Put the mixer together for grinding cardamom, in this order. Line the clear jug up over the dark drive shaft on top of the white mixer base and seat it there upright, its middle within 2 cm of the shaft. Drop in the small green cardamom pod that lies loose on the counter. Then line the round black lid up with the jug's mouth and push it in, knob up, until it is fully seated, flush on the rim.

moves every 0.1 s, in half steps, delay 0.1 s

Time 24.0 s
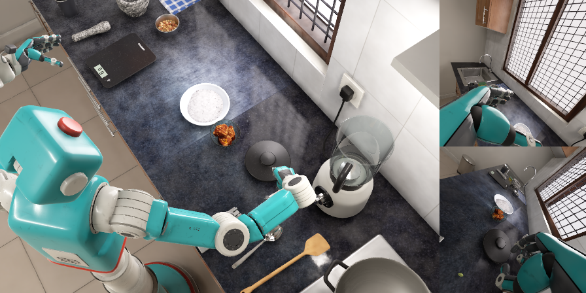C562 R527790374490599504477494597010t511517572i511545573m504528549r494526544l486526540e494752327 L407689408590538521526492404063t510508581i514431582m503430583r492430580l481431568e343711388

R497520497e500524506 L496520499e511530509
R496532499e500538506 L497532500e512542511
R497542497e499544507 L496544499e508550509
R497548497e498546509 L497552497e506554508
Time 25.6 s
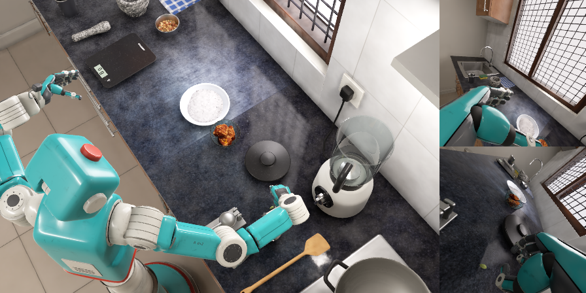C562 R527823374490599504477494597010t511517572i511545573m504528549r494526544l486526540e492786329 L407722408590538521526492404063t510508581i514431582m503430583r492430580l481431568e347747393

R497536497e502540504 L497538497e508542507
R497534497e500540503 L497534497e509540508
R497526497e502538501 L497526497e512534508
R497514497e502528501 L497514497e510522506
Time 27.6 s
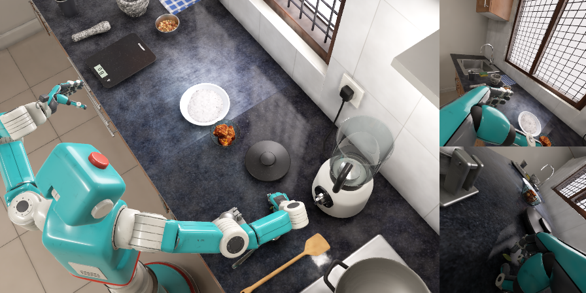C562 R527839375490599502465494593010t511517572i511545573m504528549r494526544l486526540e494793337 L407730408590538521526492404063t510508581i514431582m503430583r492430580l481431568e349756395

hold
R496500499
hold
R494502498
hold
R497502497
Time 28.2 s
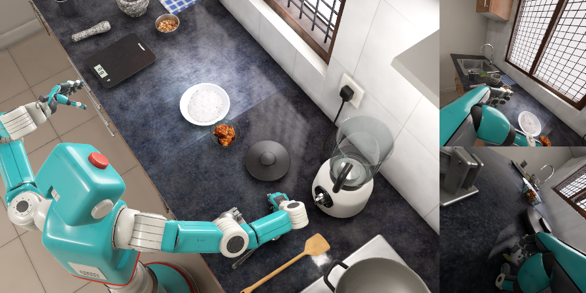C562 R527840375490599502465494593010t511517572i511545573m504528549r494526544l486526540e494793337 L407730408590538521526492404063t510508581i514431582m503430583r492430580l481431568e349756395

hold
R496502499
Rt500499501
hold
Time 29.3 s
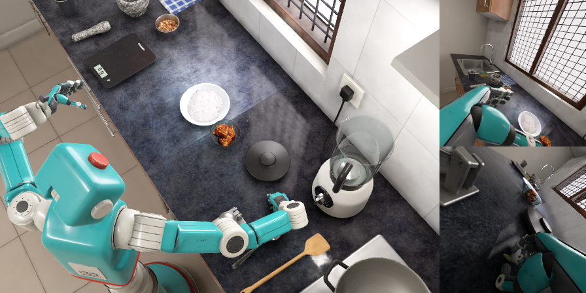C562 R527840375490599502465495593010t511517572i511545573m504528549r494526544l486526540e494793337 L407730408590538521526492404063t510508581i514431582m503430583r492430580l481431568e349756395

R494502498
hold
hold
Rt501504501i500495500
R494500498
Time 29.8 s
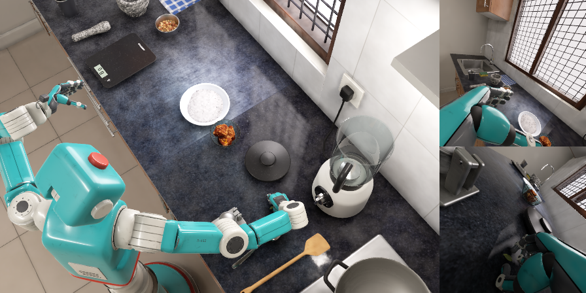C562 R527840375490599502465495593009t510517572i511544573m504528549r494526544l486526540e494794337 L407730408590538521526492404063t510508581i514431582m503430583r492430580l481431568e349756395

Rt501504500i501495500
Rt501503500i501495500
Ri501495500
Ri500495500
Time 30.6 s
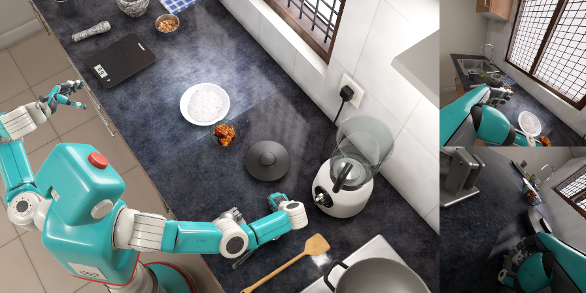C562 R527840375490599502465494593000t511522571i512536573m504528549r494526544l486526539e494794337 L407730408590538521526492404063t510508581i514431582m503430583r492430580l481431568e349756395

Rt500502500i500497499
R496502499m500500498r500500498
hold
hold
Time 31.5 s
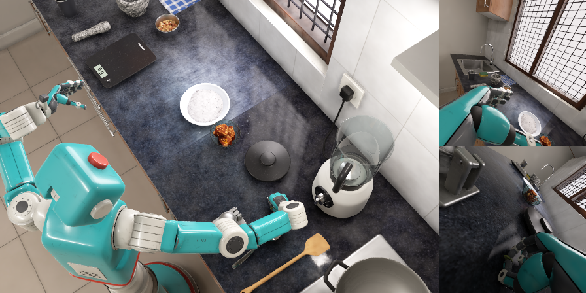C562 R527840375490599502465494593000t511521571i512535572m504528546r494527540l486526537e494794337 L407730408590538521526492404063t510508581i514431582m503430583r492430580l481431568e349756395

R497502497
hold
Rt500501500i500499500
hold
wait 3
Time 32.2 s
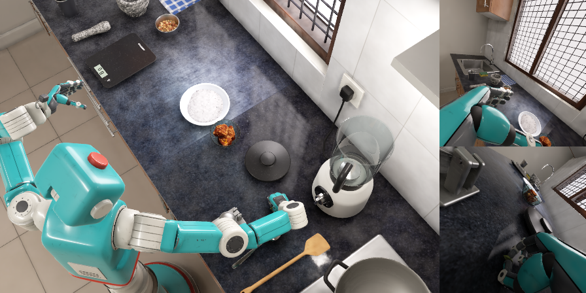C562 R527840375490599502465494593000t511521571i512535572m504528546r494527540l486526537e494794337 L407730408590538521526492404063t510508581i514431582m503430583r492430580l481431568e349756395

hold
R497494497
R497488497
R497478497
R495468496 L495498496
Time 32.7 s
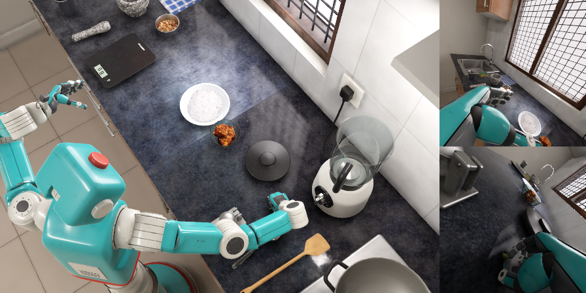C562 R527838375490599502465494593000t511522571i512534573m504528546r494527540l486526537e494794336 L407730408590539521526492404063t510508581i514431582m503430583r492430580l481431568e349756395

R494464498
R494466498
R497478497
hold
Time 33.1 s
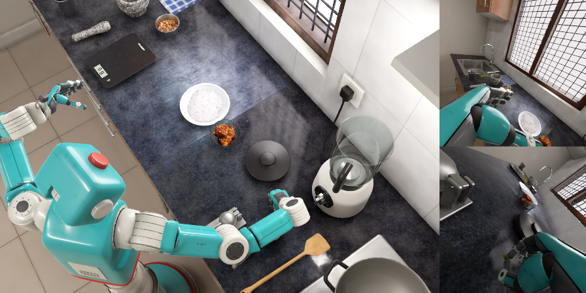C562 R527832375490599502465494593000t511522571i512534573m504528546r494527540l486526537e494794333 L407730408590538521526492404063t510508581i514431582m503430583r492430580l481431568e349756395

hold
hold
R496498499
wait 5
R500478497506508502500
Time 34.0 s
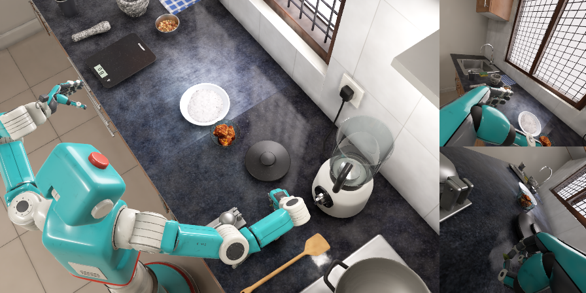C562 R527832375490599502465494593000t511522571i512534573m504528546r494527540l486526537e494794333 L407730408590538521526492404063t510508581i514431582m503430583r492430580l481431568e349756395

R504456495512518505500
R507442495516526506500
R507432495518530507500
R508428497518532507500
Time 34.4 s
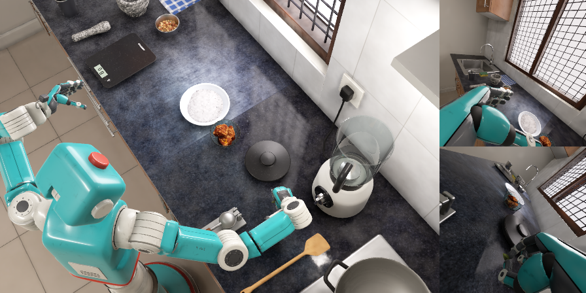C562 R529820375487598514481483597000t511522571i512534573m504528546r494527540l486526537e494794328 L407730408590538521526492404063t510508581i514431582m503430583r492430580l481431568e349756395

R508426497519532509500
R505426497519532509500
R505426497519532509500
R505424497519532509500
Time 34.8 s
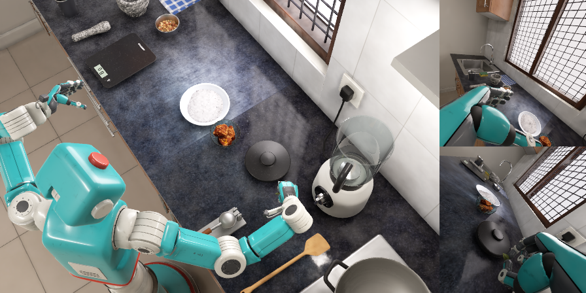C562 R531805375486594531506470595000t511522571i512534573m504528546r494527540l486526537e493795324 L407730408590538521526492404063t510508581i514431582m503430583r492430580l481431568e349756395

R505424497519532509500
R504424498519532509500
R504426498519530509500
R504426498518530507500
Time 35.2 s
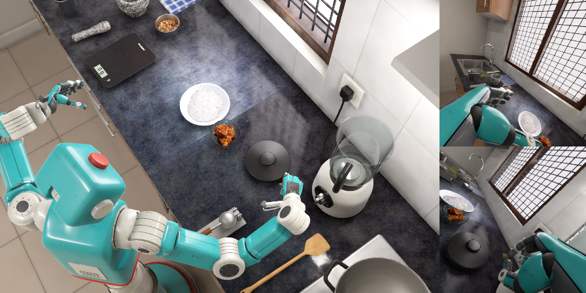C562 R532789375489588546529459586000t511522571i512534573m504528546r494527540l486526537e493794324 L407730408590538521526492404063t510508581i514431582m503430583r492430580l481431568e349756395

R504428498518532507500
R506428500519532509500
R507430498520532507500
R508432499520532507500
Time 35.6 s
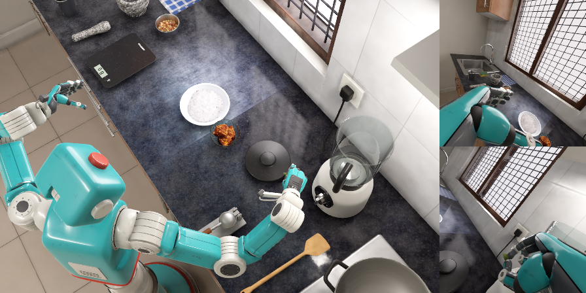C562 R534774375496580559550450571000t511522571i512534573m504528546r494527540l486526537e494792324 L407730408590538521526492404063t510508581i514431582m503430583r492430580l481431568e349756395

R510434501519532509500
R510438501519532509500
R511440499519532509500
R513442501519532509500
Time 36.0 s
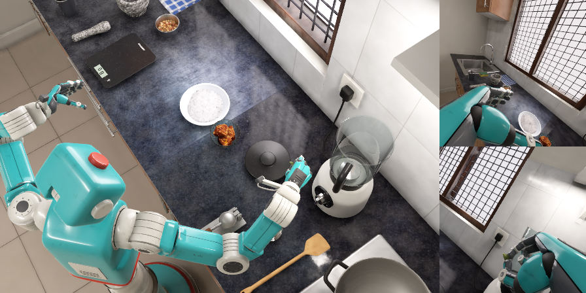C562 R537761376507572570568446549000t511522571i512534573m504528546r494527540l486526537e497788326 L407730408590538521526492404063t510508581i514431582m503430583r492430580l481431568e349756395

R517446502519532509500
R520450501520532507500
R520452501519532506500
R524456503518530507500
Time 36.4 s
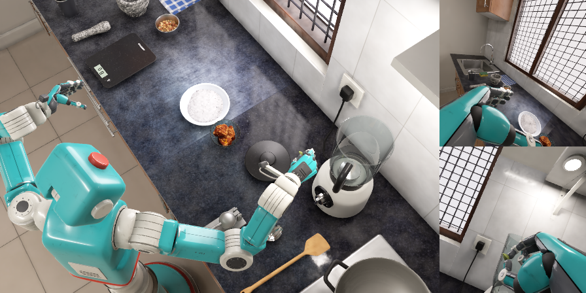C562 R542750377520562576580445524000t511522571i512534573m504528546r494527540l486526537e499783327 L407730408590538521526492404063t510508581i514431582m503430583r492430580l481431568e349756395

R527462502519530509500
R531468504519532509500
R534472506519532509500
R537478506519532509500
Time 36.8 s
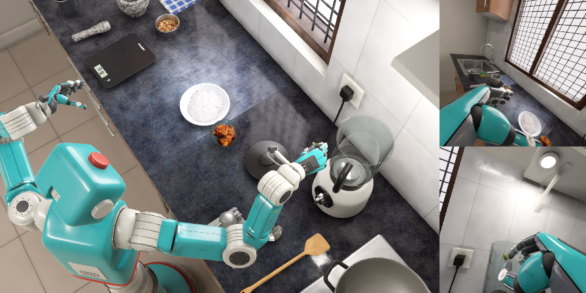C562 R550743379533554577586449498000t511522571i512534573m504528546r494527540l486526537e501776327 L407730408590538521526492404063t510508581i514431582m503430583r492430580l481431568e349756395

R540484506519532509500
R547490507519532509500
R552498508520532507500
R556506509520532507500
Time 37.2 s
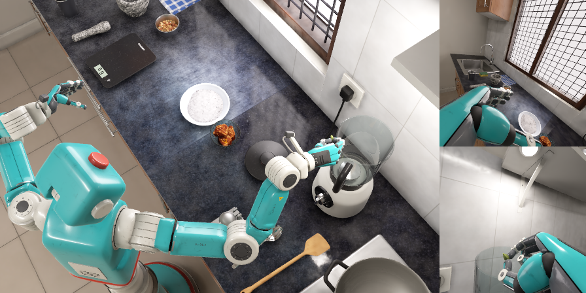C562 R561741381548546575586457471000t511522571i512534573m504528546r494527540l486526537e502767327 L407730408590538521526492404063t510508581i514431582m503430583r492430580l481431568e349756395

R557512507518532507500
R549512505515526508500
R534508506512520505500
R516504503509510502500
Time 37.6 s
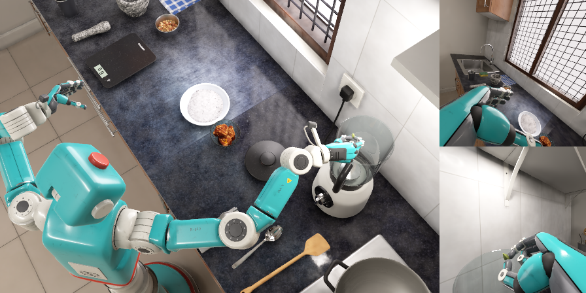C562 R572743383560541569580465451000t511522571i512534573m504528546r494527540l486526537e500751331 L407730408590538521526492404063t510508581i514431582m503430583r492430580l481431568e349756395

hold
hold
R495498496
hold
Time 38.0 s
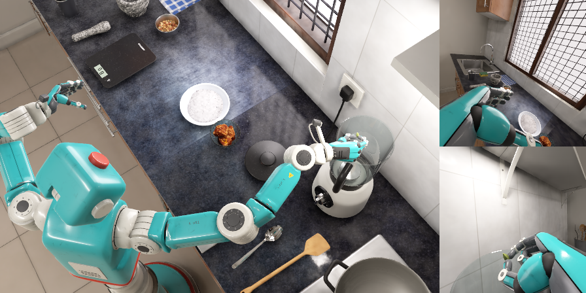C562 R573743383561540569579466450000t511522571i512534573m504528546r494527540l486526537e500750332 L407730408590538521526492404063t510508581i514431582m503430583r492430580l481431568e349756395

hold
Rt500500501i500501501
Rt500496505i499508507m500500507
Rt500485511i499520511m499507524r500500501
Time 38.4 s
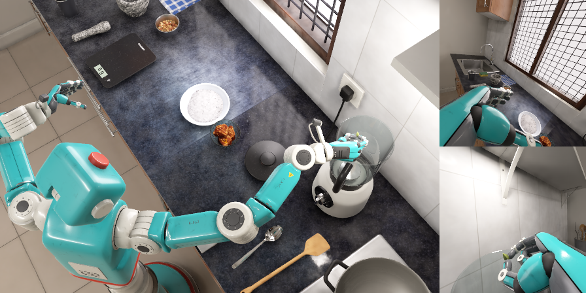C562 R573743383561540569579466450001t511521573i512536575m504528548r494527540l486526537e500750332 L407730408590538521526492404063t510508581i514431582m503430583r492430580l481431568e349756395

Rt500476510i501529508m499525534r500499502l500500501
Rt500476505i503525503m500540528l500500502
Rt499484500i504514499m501535513r500499502
Ri503506499r500500501
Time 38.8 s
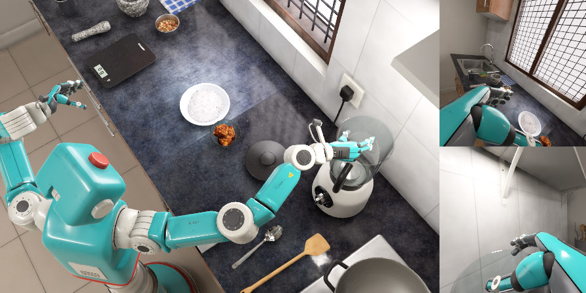C562 R573743383561540569579466450059t511495582i514566583m504563583r494526542l486526538e500750332 L407730408590538521526492404063t510508581i514431582m503430583r492430580l481431568e349756395

Rt499497499i502503499m501507499l500500501
Ri501502499r500501501
R495494496m500501500 L497494497
R495480496e502486504 L497482497e506486502
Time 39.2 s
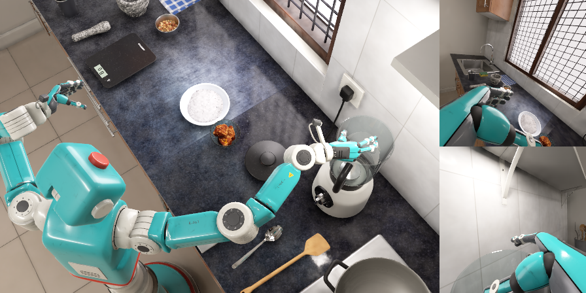C562 R573743383561540569579466450064t510493581i516567583m504569583r494527544l486526539e500750332 L407730408590538521526492404063t510508581i514431582m503430583r492430580l481431568e349755395

R494462495e500468503 L495464496e509472502
R495450493e498454506 L495452496e511462502
R495450496e498452509 L497452497e513462503
R496452499e498452509 L498452499e511460502
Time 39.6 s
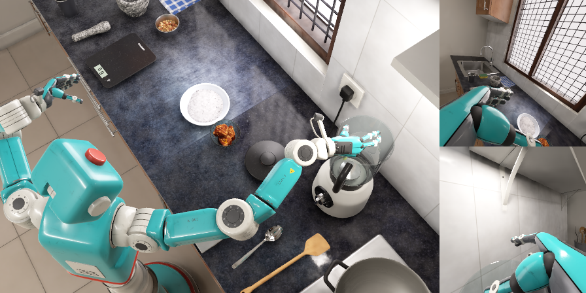C562 R573734383561540569579466450064t510492581i516567583m504570583r494527544l486526539e500742333 L407721408590538521526492404063t510508581i514431582m503430583r492430580l481431568e351748395

R496460499e499454504 L498460499e507466501
R495472496e500464500 L497474497e503478503
R495488496e502484501
L496498499
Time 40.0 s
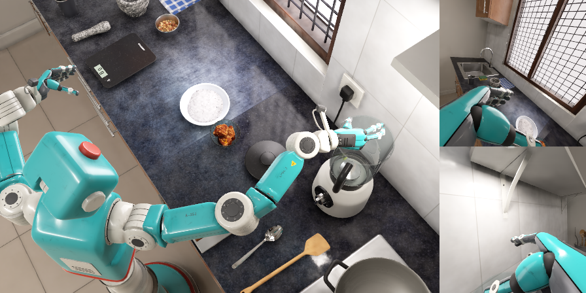C562 R573728383561540569579466450064t510492581i516567583m504570583r494527544l486526539e500736332 L407715408590539521526492404063t510508581i514431582m503430583r492430580l481431568e352742395

hold
hold
hold
R473502495500500503500
R447510496
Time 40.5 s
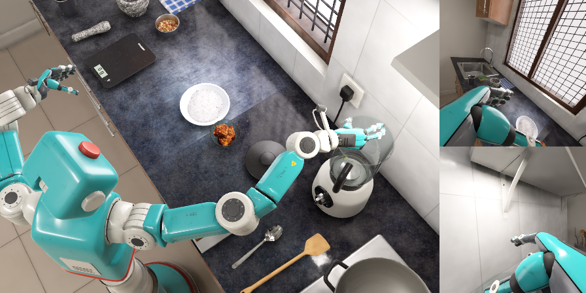C562 R573728383561540569579466450064t510492581i516567583m504570583r494527544l486526539e500737331 L407715408590539521526492404063t510508581i514431582m503430583r492430580l481431568e352743395

R421524505500498506500
R403538514502496507500
R394552521503496508500
R395568525504496511500
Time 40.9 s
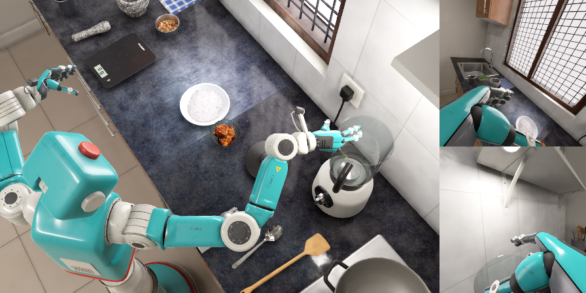C562 R556735385558542570582470451064t510492581i516567583m504570583r494527544l486526539e501752326 L407715408590539521526492404063t510508581i514431582m503430583r492430580l481431568e352743395

R407586528502494513500
R420598528502494513500e495530496
R434606527504494514500i500503499
R445614526502494515500
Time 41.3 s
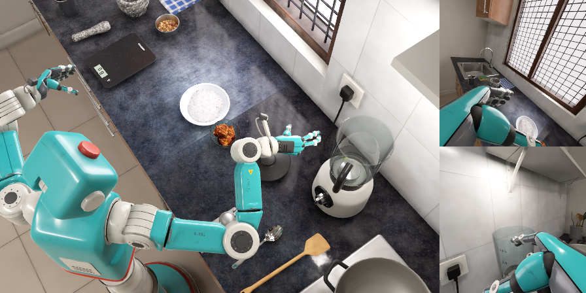C562 R538753392552545573585478453064t510492581i516567583m504570583r494527544l486526539e500761325 L407715408590538521526492404063t510508581i514431582m503430583r492430580l481431568e352742395

R458620524501494514500
R467620522502494513500
R472622523502494513500e483562520
R473622524502494513500e473572524
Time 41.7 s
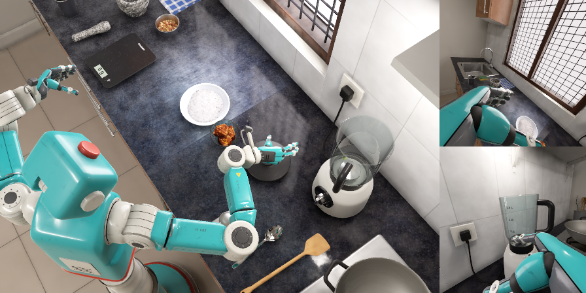C562 R529779398544549576589488456064t510492581i516568583m504570583r494527544l486526539e498769327 L407715408590538521526492404063t510508581i514431582m503430583r492430580l481431568e352742395

R473622524502496510500e465576525
R473620524502496510500e454578529
R472614523502496510500e445576529
R474602520501496508500e441568528
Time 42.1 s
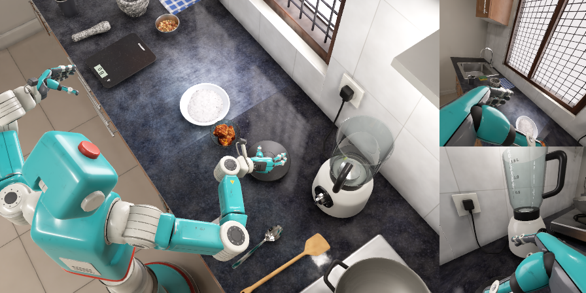C562 R524805404538551578591496459064t510492581i516568582m504570583r494527544l486526539e489785332 L407715408590539521526492404063t510508581i514431582m503430583r492430580l481431568e352742395

R481578513500498506500e449552525
R486554507502498504500e462534520
R492526501e479518511
R497506497
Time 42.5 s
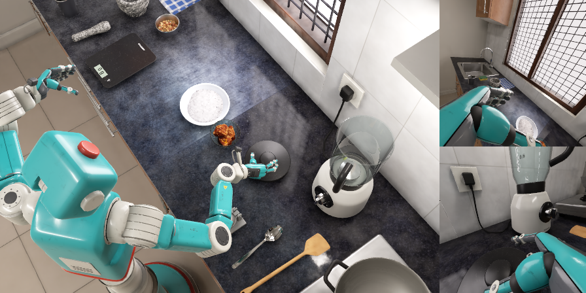C562 R520820407534551579592500461064t510492581i516568582m504570583r494527544l486526539e481793336 L407715408590538521526492404063t510508581i514431582m503430583r492430580l481431568e352742395

hold
hold
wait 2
R501498498
R504498498
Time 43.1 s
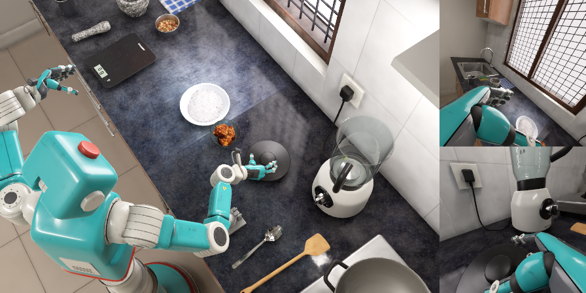C562 R521821407534551579592500461064t510492581i516568582m504570583r494527544l486526539e481793336 L407715408590538521526492404063t510508581i514431582m503430583r492430580l481431568e352742395

hold
hold
hold
R500510506
R502524513499500502500
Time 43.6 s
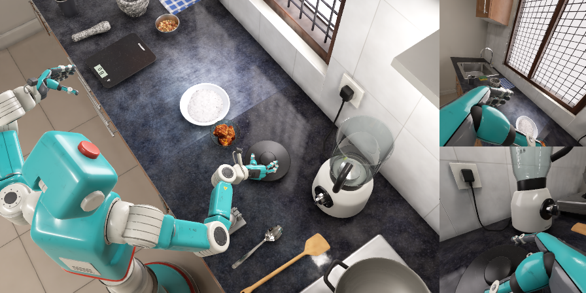C562 R521821407534551579592500461064t510492581i516568582m504570583r494527544l486526539e481793337 L407715408590538521526492404063t510508581i514431582m503430583r492430580l481431568e352742395

R504530517
R505528515
R504524511
R503520508e479504530
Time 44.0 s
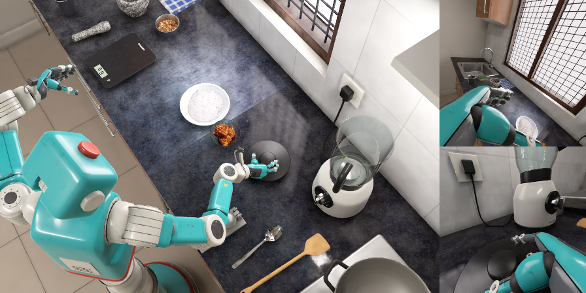C562 R523827410534552579592500461064t510492581i516568582m504570583r494527544l486526539e478794343 L407715408590538521526492404063t510508581i514431582m503430583r492430580l481431568e352742395

R502510504
R497504500
hold
R498500499
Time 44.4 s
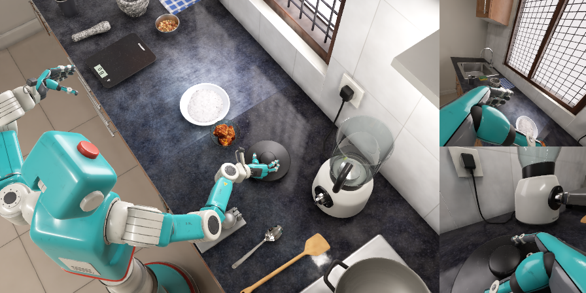C562 R523830411534552578592500461064t510492581i516568582m504570583r494527544l487526539e476794345 L407715408590538521526492404063t510508581i514431582m503430583r492430580l481431568e352742395

hold
Rt500508501i500496500m500495500
Ri500496500
Ri500498500m500495500
Rt500504500i500504499m500495500
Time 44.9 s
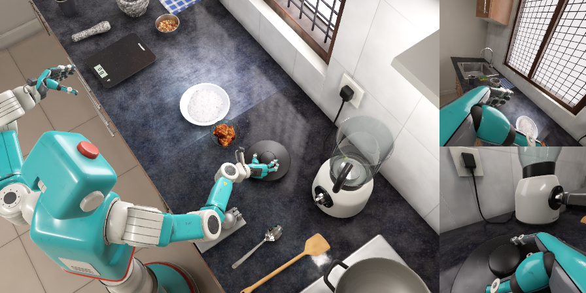C562 R523830412533552578592500461056t510499582i516564584m504565583r494527544l487526539e476794345 L407715408590538521526492404063t510508581i514431582m503430583r492430580l481431568e352742395

Rt500504500i500505499m500495500
Rt500504500m500499500
Rt500504500i500503499m500501500
Rt500504500
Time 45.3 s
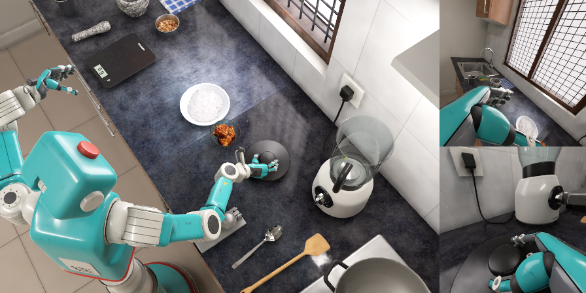C562 R523830412534552578592500461051t510505582i516569582m504564583r494527544l487526539e476794345 L407715408590538521526492404063t510508581i514431582m503430583r492430580l481431568e352742395

Rt500504500
Rt500504500
Rt500506500i500497501m500496500
Rt501523495i499488502m500487499r500500498l499500499
Rt503537486i499479503m500479497l500500498
Rt505541481i499479501m500477495
Rt505541479i498480500m499474493r500500498l500500498
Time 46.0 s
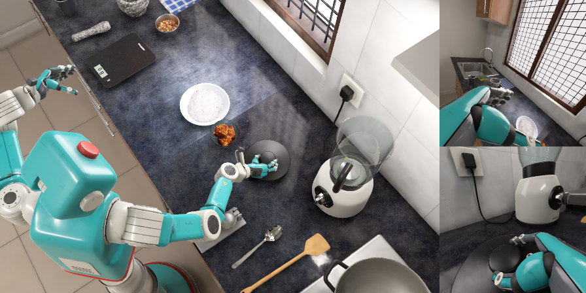C562 R523830412533552578592500461041t510510582i516560585m504564583r494527542l487526538e476794345 L407715408590538521526492404063t510508581i514431582m503430583r492430580l481431568e352742395

Rt505540478i498483498m499471492
Rr500500498l500500498
hold
hold
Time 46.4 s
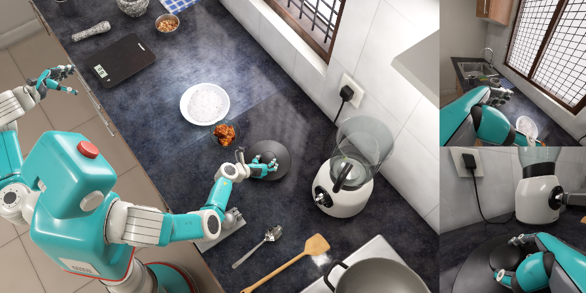C562 R523830412534552578592500461041t510511582i517559584m503563582r494527540l487526535e476794345 L407715408590538521526492404063t510508581i514431582m503430583r492430580l481431568e352742395

R500498497i497482498r499500498
R500490497e489496506 L501490496e504496501
R500476497e478488507 L501476496e507482501
R498458496e475476507 L498460496e507468501
R498446496e475468507 L495448496e506456500
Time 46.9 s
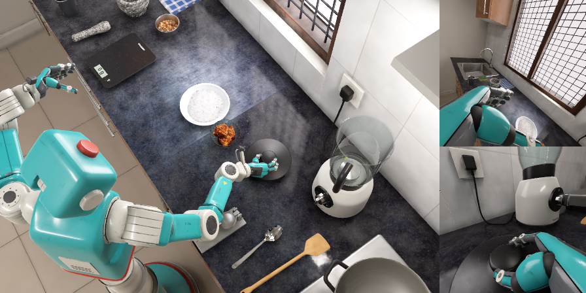C562 R523826412533552579592500461041t511511582i515560584m501563582r493527538l486526535e473792345 L407712408590538521526492404063t510508581i514431582m503430583r492430580l481431568e353738395

R497444495t503536482i499483499m502473493r500501499l500501499e478464507 L497446495e506454500
R497450497t503537481i499482499m503472493e482460511 L498454496e504460498
R497454497t503539479i499481498m502471492e485458514 L498458499e503464500
R498454499r500501499l500501500e487456512 L498458499e503464500
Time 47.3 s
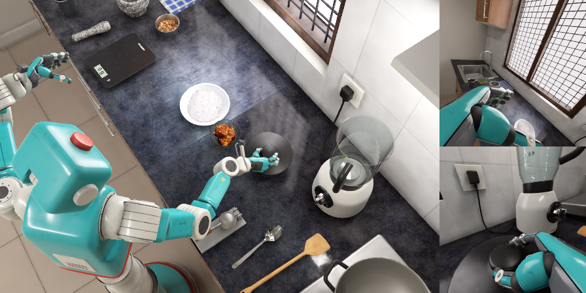C562 R523816412533552579592500461041t512511582i515560584m503563582r493527538l486527534e469784346 L407701408590538521526492404063t510508581i514431582m503430583r492430580l481431568e354728395

R498454496t503539479e487458512 L498456499e503462500
R498454496e483458514 L497456497e503462500
R498460496e484456518 L497462497e503468500
R497474497e487458521 L498476499e500480500
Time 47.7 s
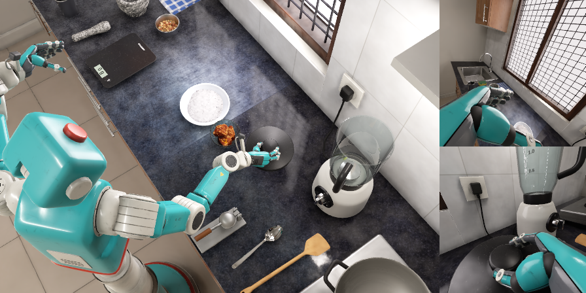C562 R523807412533552579592500461041t511511582i515560583m502563582r493528537l486527534e465776348 L407692408590538521526492404063t510508581i514431582m503430583r492430580l481431568e355720395

Re491476516 Le500494500
hold
Rt502539479i499481499m502471492
hold
